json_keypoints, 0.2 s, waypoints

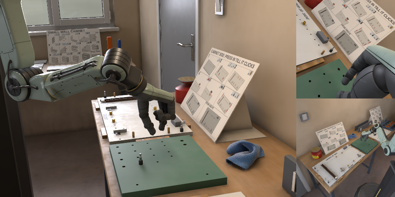R 505 188 80, 3 8 -100, 33 94 9, 6, tips 19 38 148, 21 74 150, 8 53 89, -13 49 79. Base. Camera 1021 -616 457, -54 79 -28, 83 55 -4
{"arm": {"points": [501.3, 178.6, 199.3, 500.3, 176.1, 78.6, 508.9, 200.7, 80.8], "thumb": [19.2, 38.3, 148.2], "index": [21.0, 74.3, 150.1], "middle": [7.7, 52.7, 89.1], "ring": [-13.5, 48.6, 79.4]}, "base": [0.0, 0.0, 0.000]}

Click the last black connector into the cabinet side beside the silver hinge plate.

{"arm": {"points": [507.7, 81.3, 194.7, 506.6, 78.2, 74.0, 515.1, 102.8, 76.1], "thumb": [19.0, 38.6, 148.3], "index": [20.9, 73.8, 150.1], "middle": [7.6, 52.6, 89.2], "ring": [-13.5, 48.6, 79.5]}, "base": [0.0, -0.1, 0.000]}
